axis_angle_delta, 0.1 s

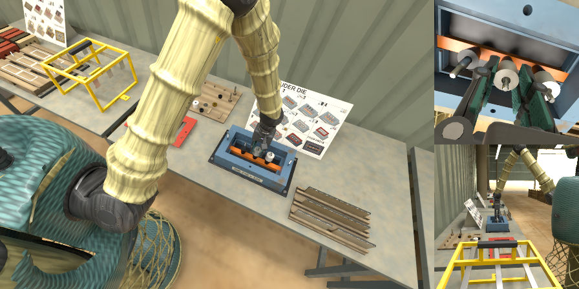R 495 -576 102, 0 -1 -100, -22 -98 1, 31. Base. Camera -53 -471 863, 56 9 -82, 23 -97 5

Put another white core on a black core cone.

position: 0.0 0.0 -0.1; rotation: 0.91 0.42 0.00 0.5; gripper: 4.6
